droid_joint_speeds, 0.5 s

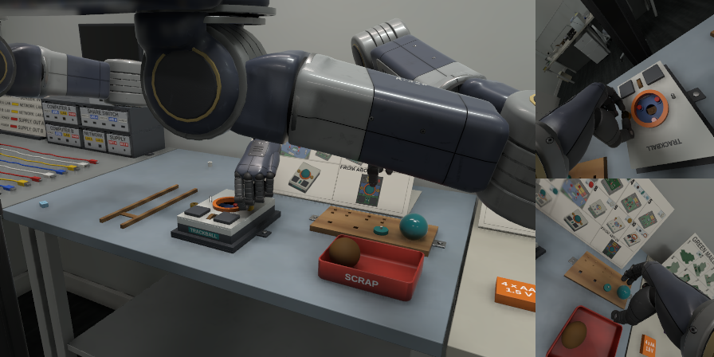R joints 78 81 -79 117 64 -74 38, 458 -294 152, 0 0 -100, 100 0 0, 63, tips 15 8 124, 24 85 125, 7 86 126, -10 40 66, -21 40 59. L joints -5 79 -88 48 115 -101 -116, 423 -54 49, -1 -1 -100, 99 15 -1, 7, tips 18 -31 107, 18 -63 108, 6 -43 74, -10 -40 66, -21 -39 59. Torso joints 519. Base. Camera -270 -466 382, 83 45 -32, 48 -88 0

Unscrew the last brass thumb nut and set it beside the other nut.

[-0.01, 0.00, 0.00, 0.00, 0.00, 0.00, 0.01, 0.35, 0.000, 0.000, 0.000, 0.000, 0.000, 0.000, 0.000, 0.000, 0.000, 0.000, 0.000, 0.000, 0.000, 0.000, 0.000, -0.09, 0.01, -0.02, -0.09, -0.05, -0.12, -0.24, 1.00, 0.001, -0.001, -0.004, 0.001, 0.007, -0.005, 0.000, 0.000, -0.005, 0.000, 0.000, -0.006, 0.000, 0.000, -0.004, 0.000, 0.000, 0.000, 0.000]
